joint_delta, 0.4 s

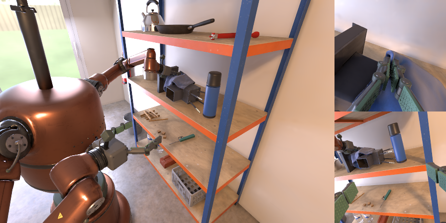R joints 25 53 -1 131 -85 41 -18, 488 -73 1096, 45 89 -7, 89 -45 -2, 138. L joints -2 94 35 123 -142 96 73, 526 619 1111, 56 74 -37, 80 -60 0, 4. Torso joints 288. Camera 659 -537 1455, -16 85 -49, 98 18 -1

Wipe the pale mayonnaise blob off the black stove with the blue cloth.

R501500500500500500501500 L510513481511510511522496
